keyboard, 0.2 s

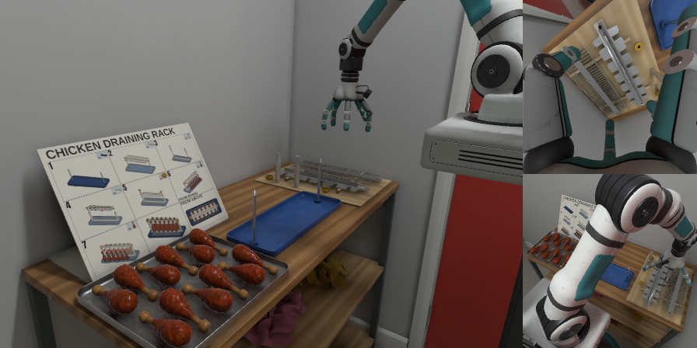R 298 226 1279, 1 100 -1, -86 1 51, 135, tips 0 -75 147, 112 -36 130, 45 62 147, -45 62 147, -112 -36 130. Base. Camera 1234, 1 30 95, 100 -2 0

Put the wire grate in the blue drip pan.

> a1 f19 w21 e15 z3 thumb 0 -11 -2 index 3 -1 -2 middle 6 8 -2 ring -6 7 -2 little -3 -1 -2
